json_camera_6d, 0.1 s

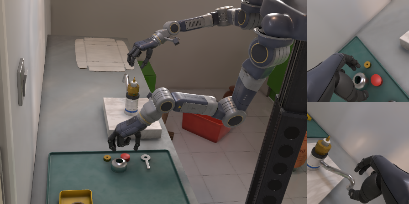R -75 -172 1775, -40 88 26, -76 -15 -64, 46, tips 15 16 124, 24 77 126, 6 78 126, -10 40 67, -22 40 59. L -103 163 1405, -11 88 47, 99 5 15, 62, tips 15 -8 124, 23 -85 126, 6 -85 125, -10 -40 66, -21 -40 59. Base. Camera 884, 11 -88 -46
{"right": {"position": [-0.075, -0.172, 1.775], "rotation": [0.522, 0.447, -0.726, -0.756, -0.152, -0.637], "gripper": 0.046, "thumb": [0.015, 0.016, 0.124], "index": [0.024, 0.077, 0.126], "middle": [0.006, 0.078, 0.126], "ring": [-0.010, 0.040, 0.067], "little": [-0.022, 0.040, 0.059]}, "left": {"position": [-0.103, 0.163, 1.405], "rotation": [-0.106, -0.478, 0.872, 0.988, 0.046, 0.146], "gripper": 0.062, "thumb": [0.015, -0.008, 0.124], "index": [0.023, -0.085, 0.126], "middle": [0.006, -0.085, 0.125], "ring": [-0.010, -0.040, 0.066], "little": [-0.021, -0.040, 0.059]}, "base": [0.000, 0.000, 0.000]}

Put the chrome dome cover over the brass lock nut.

{"right": {"position": [-0.075, -0.172, 1.776], "rotation": [0.522, 0.447, -0.726, -0.756, -0.152, -0.637], "gripper": 0.046, "thumb": [0.015, 0.016, 0.124], "index": [0.024, 0.077, 0.126], "middle": [0.006, 0.078, 0.126], "ring": [-0.010, 0.041, 0.066], "little": [-0.021, 0.040, 0.059]}, "left": {"position": [-0.105, 0.183, 1.388], "rotation": [-0.193, -0.473, 0.859, 0.975, 0.008, 0.223], "gripper": 0.062, "thumb": [0.015, -0.008, 0.124], "index": [0.023, -0.085, 0.126], "middle": [0.006, -0.086, 0.125], "ring": [-0.010, -0.040, 0.066], "little": [-0.021, -0.040, 0.059]}, "base": [0.000, 0.000, 0.000]}
